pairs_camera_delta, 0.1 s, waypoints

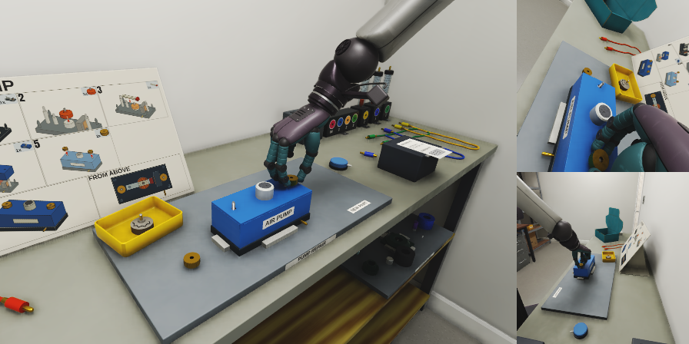R 63 10 598, -5 90 44, -92 13 -37, 19, tips 14 28 124, 23 61 125, 6 64 125, -9 40 64, -22 39 57. Camera 369, 5 -89 -45

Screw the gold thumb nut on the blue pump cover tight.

position x=+0 y=+0 z=+0 rotation rx=-2.4 ry=+44.3 rz=+22.2 grip=-15 thumb thumb_x=+2 thumb_y=+4 thumb_z=-1 index index_x=+0 index_y=-2 index_z=-1 middle middle_x=+0 middle_y=-1 middle_z=+0 ring ring_x=+0 ring_y=+0 ring_z=-2 little little_x=+0 little_y=+1 little_z=-2
